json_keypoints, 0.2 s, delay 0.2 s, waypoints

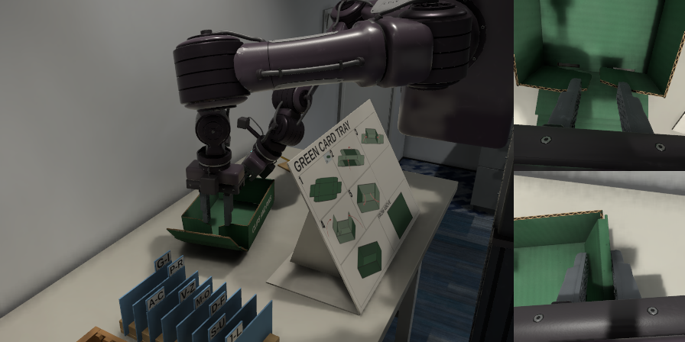R 545 -34 44, 63 13 -76, 19 -98 0, 23. L 469 168 72, 0 0 -100, -98 -20 0, 36. Base. Camera -31 957 614, 41 -81 -42, -89 -45 -1
{"right": {"points": [468.6, -48.6, 135.2, 540.6, -12.5, 43.7, 548.8, -54.7, 43.6]}, "left": {"points": [469.5, 167.9, 191.9, 441.8, 162.1, 72.0, 497.0, 173.2, 71.9]}, "base": [0.0, 0.0, 0.000]}

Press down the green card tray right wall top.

{"right": {"points": [467.9, -51.9, 134.0, 541.3, -23.3, 42.3, 546.6, -50.7, 42.3]}, "left": {"points": [468.3, 166.8, 192.4, 440.7, 161.7, 72.3, 496.1, 172.5, 72.4]}, "base": [-0.4, -0.2, 0.000]}
